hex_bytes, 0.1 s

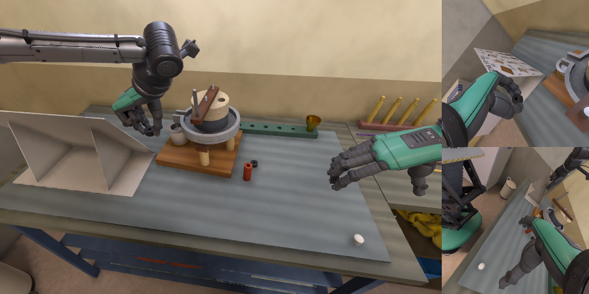R 290 322 221, 0 100 0, -99 0 13, 96, tips 15 -27 114, 21 120 115, 4 120 116, -13 121 113, -28 117 92. L -176 294 381, 0 100 -1, 89 0 -45, 19, tips 15 -28 124, 24 -61 126, 6 -62 125, -10 -43 56, -22 -42 51. Base. Head 8 38. Camera 538, -1 68 73, 100 1 0

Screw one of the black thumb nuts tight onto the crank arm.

8008008008008008000008008008008008008008008008008008008008008008008D17F775580B80F809F54800800800800800800800800800800800800800800800800800800800800
